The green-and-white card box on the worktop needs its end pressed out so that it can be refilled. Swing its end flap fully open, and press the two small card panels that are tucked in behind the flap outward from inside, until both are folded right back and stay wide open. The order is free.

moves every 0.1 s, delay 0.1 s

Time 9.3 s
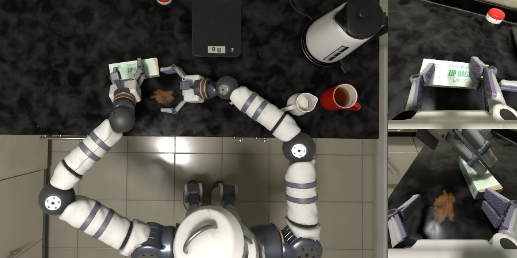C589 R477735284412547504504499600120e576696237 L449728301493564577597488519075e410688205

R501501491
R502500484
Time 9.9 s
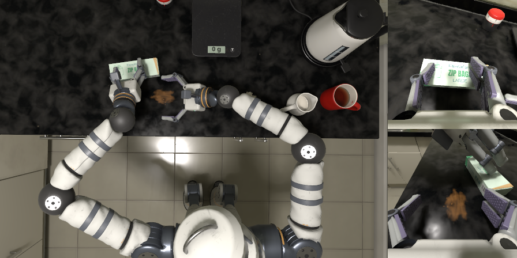C589 R477733277412547504504499600120e581691236 L449728301493564577597488519075e410688205

R490482516500502502500
R489488528500503503500
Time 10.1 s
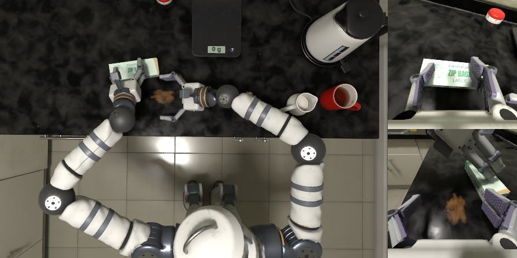C589 R475729279412546505505500600120e579690236 L449728301493564577597488519075e410688205

R492500532500502503500
R496510529500503503500
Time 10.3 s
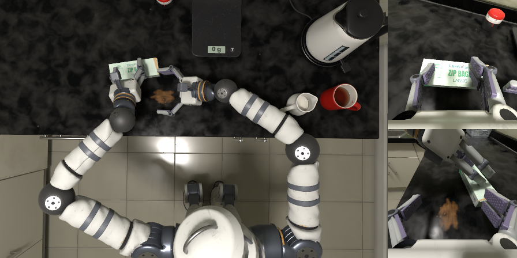C589 R473728285411545506507500600120e574693237 L449728301493564577597488519075e410688205

R500514521
hold
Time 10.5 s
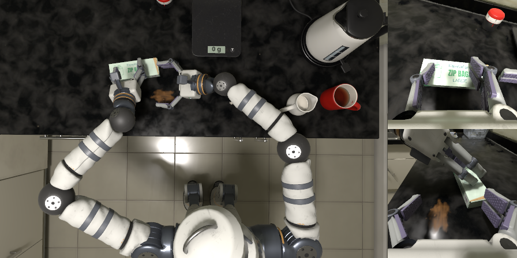C589 R473731289410543507508500600120e571697237 L449728301493564577597488519075e410688205

R500504504500501501500
hold
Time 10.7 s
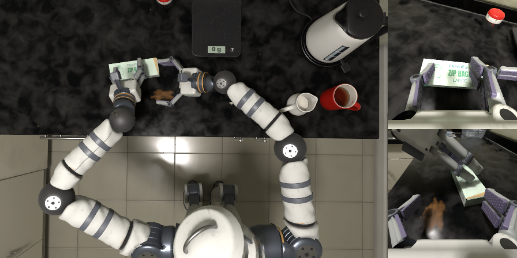C589 R473731290410543508508500600120e571698237 L449728301493564577597488519075e410688205

hold
hold
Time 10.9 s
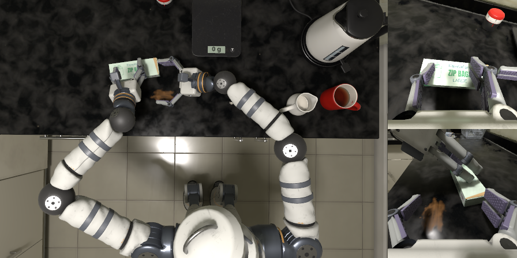C589 R473732290410543508509500600120e571698237 L449728301493564577597488519075e410688205

hold
R499494496500499499500
R499487492500498498500
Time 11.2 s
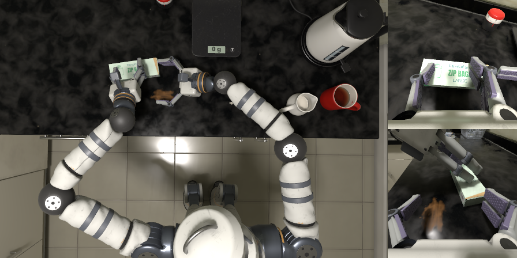C589 R473731290410543508509500600120e571697237 L449728301493564577597488519075e410688205

R498484488500496497500
R497487486500495496500
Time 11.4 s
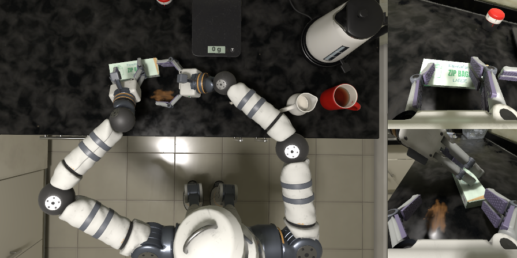C589 R473728288411544506507500600120e572694236 L449728301493564577597488519075e410688205

R495494488e498493499
R494501490e499498501
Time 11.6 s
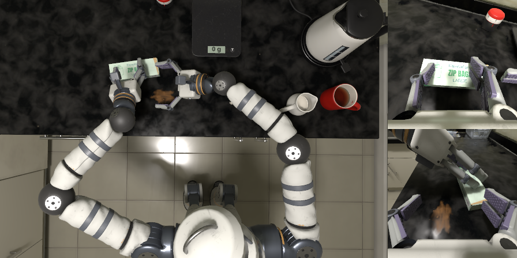C589 R472726285412547504504499600120e571692236 L449728301493564577597488519075e410688205

R494505494e500502500
R495505496e499501500
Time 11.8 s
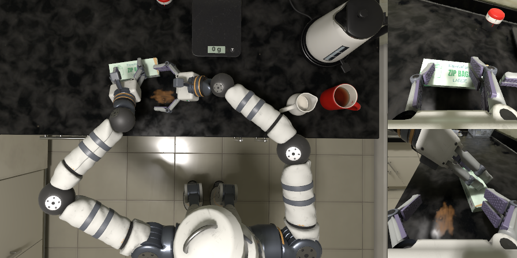C589 R471727284412547503504500600120e571692236 L449728301493564576597488519075e410688205

R497504498e499502500
Re500502500
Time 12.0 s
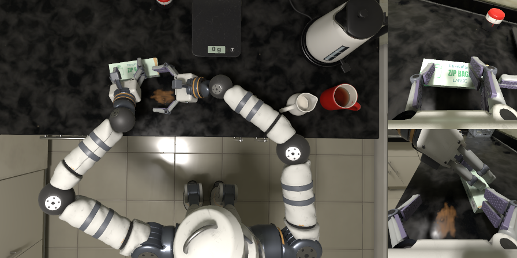C589 R470728283412547503504500600120e571692236 L449728301493564577597488519075e410688205

hold
hold
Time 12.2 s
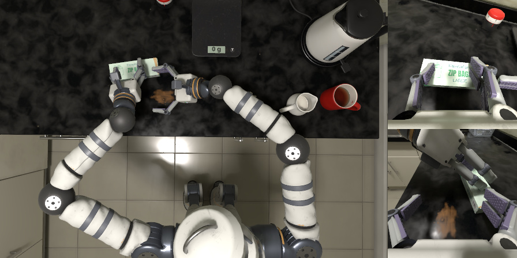C589 R470728283412547503504500600120e571693236 L449728301493564577597488519075e410688205

hold
R499502501499500499500
R498503500
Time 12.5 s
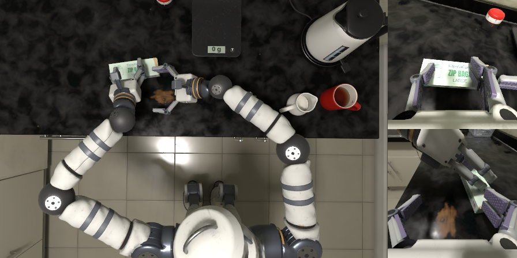C589 R470728283412547503504500600120e571693236 L449728301493564577597488519075e410688205

R497504500
R498504500
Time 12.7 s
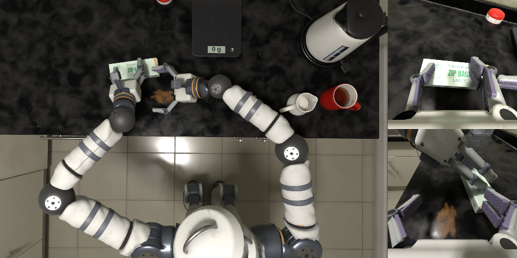C589 R470729283412547503503501600120e570693236 L449728301493564577597488519075e410688205

R499504500
R499504500
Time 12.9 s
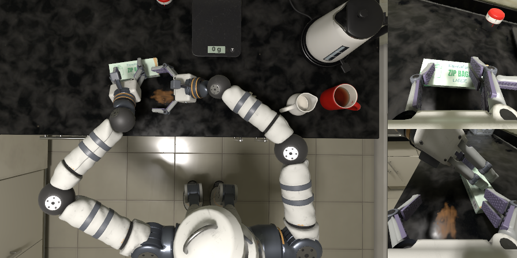C589 R470729283412547503504500600120e570693236 L449728301493564577597488519075e410688205

R500504500
R501503500
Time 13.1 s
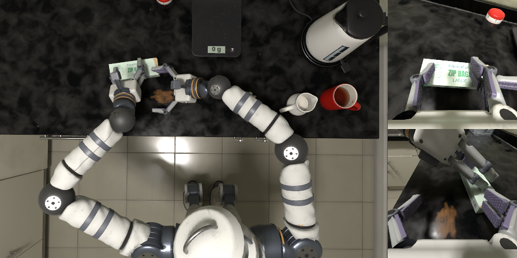C589 R470729283412547504504500600120e570693236 L449728301493564577597488519075e410688205

R503503500
R504503501
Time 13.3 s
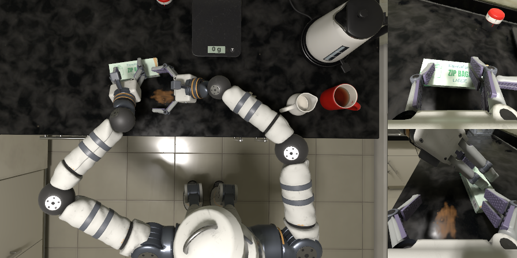C589 R470729283412547503503499600120e570693236 L449728301493564577597488519075e410688205

R505503501
R505503501
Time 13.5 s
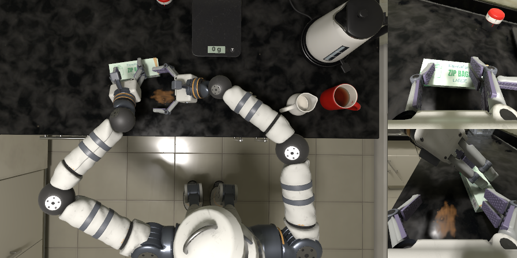C589 R471729283412547503503499600120e571693236 L449728301493564577597488519075e410688205

R503503501
hold
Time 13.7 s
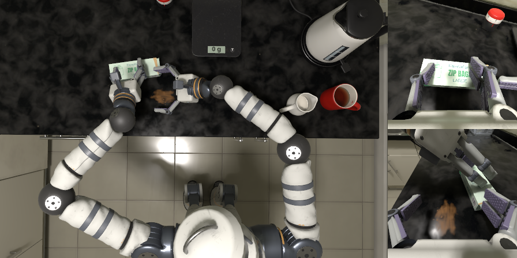C589 R472730283412547503504500600120e572693236 L449728301493564577597488519075e410688205

hold
hold
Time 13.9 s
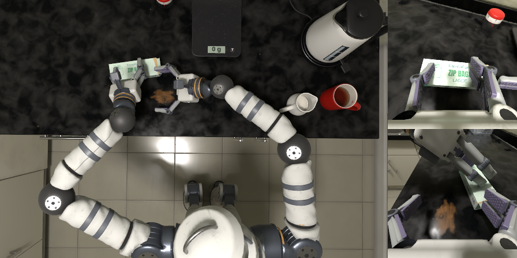C589 R472730284412547503504500600120e572693236 L449728301493564577597488519075e410688205

R502503500
R505505500
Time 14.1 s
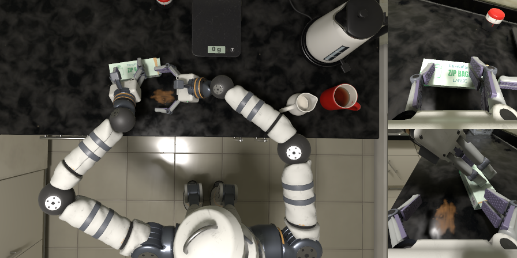C589 R472730284412547504504500600120e572693236 L449728301493564577597488519075e410688205

R507506501
R506507501
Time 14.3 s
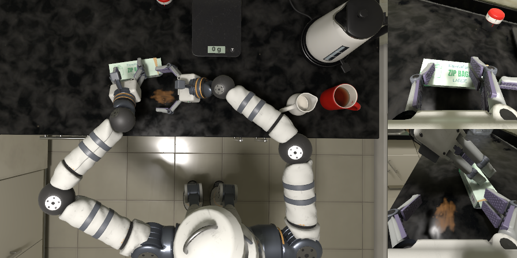C589 R474730284412547504504500600120e573693237 L449728301493564577597488519075e410688205

R506509501
R506508501
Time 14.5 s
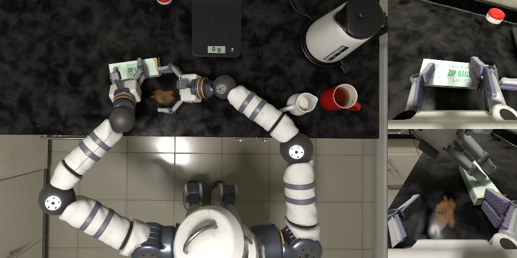C589 R475732284412547503504500600120e574694237 L449728301493564577597488519075e410688205

R505508501
R503508500
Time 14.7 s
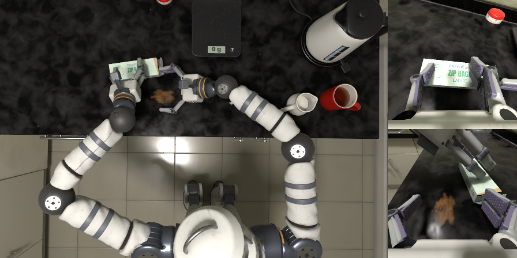C589 R476733284412547503504500600120e575695237 L449728301493564577597488519075e410688205

R502508501
R502507500
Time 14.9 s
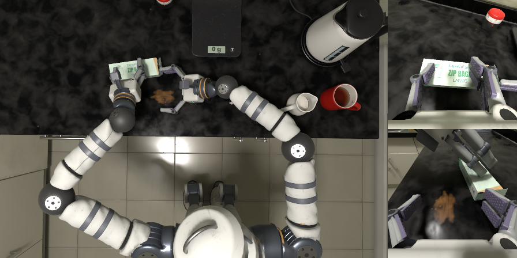C589 R476735284412547503503500600120e576696237 L449728301493564577597488519075e410688205

R501505499
R501502495
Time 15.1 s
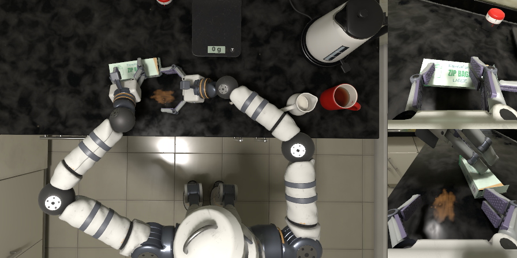C589 R477736284412547503503500600120e576696237 L449728301493564577597488519075e410688205

R502501488
R503499481
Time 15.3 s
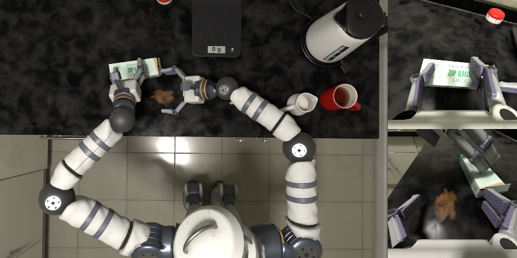C589 R477736282412547503504500600120e578695237 L449728301493564577597488519075e410688205

R502495482
R499489488
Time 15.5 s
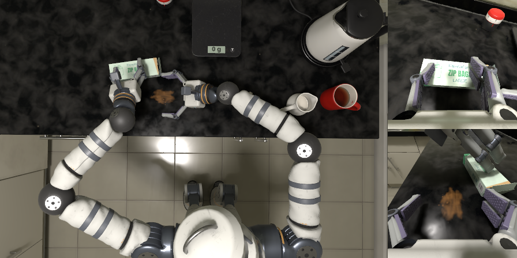C589 R477735278412547503504500600120e581693237 L449728301493564577597488519075e410688205

R495483499500501501500
R491480510500502502500
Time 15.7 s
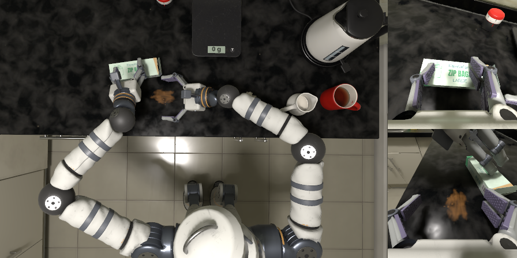C589 R477732277412547504504500600120e581691236 L449728301493564577597488519075e410688205

R489484522500502502500
R490493531500502502500
